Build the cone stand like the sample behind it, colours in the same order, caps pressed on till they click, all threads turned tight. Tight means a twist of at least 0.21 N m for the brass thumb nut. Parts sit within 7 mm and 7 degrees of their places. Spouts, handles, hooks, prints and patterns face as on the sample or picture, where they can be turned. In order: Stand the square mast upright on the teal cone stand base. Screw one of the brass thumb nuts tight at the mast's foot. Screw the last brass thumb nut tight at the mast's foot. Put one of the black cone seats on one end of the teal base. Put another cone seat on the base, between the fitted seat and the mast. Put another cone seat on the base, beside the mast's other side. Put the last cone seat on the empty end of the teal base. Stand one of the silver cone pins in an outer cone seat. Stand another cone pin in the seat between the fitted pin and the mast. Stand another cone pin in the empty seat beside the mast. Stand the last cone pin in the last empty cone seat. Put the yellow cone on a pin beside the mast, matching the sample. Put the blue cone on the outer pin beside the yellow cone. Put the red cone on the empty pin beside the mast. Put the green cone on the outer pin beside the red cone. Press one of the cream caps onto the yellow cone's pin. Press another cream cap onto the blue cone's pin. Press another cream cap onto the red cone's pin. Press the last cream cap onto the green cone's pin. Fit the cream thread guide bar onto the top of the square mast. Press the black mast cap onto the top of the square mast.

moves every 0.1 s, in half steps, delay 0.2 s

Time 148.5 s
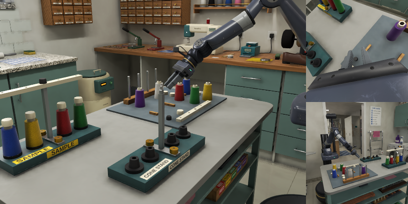C518 R516581564431570483477501597028e621487559

R485478614499536504500
R485478614501536504500
R487478614501536504500
R487478614501536504500
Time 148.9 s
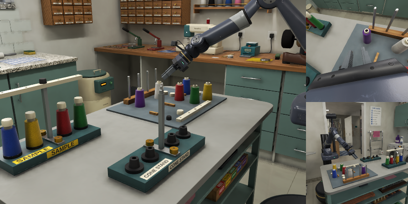C518 R513577587427568501501501600028e622488564

R488478616501536504500
R487478614501534504500
R487478614501532504500
R489478613500532502500
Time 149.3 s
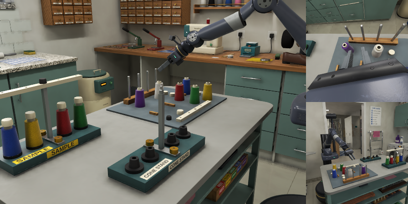C518 R509572612428566521528500596028e620492571

R490478617502530501500
R488480616503528503500
R489486611501524504500
R490494599500520502500
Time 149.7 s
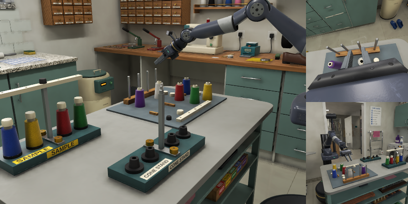C518 R506568641434565539551500586028e616504581

R493502576502514501500
R494510555502510501500
R497516533
R500518516
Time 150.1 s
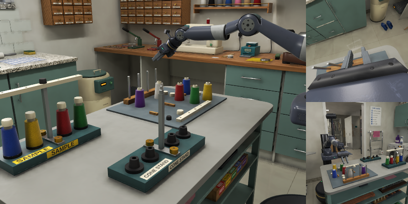C518 R504568659439564547561500579028e612520588

R501508506
R502502501
hold
R504498499500502500500
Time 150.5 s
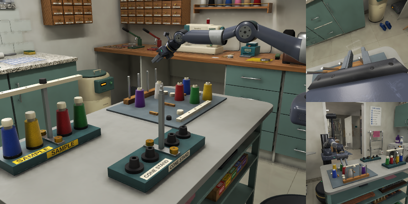C518 R503571661439564547561500579028e611524589

hold
hold
R502498500 B500501500
B500508500
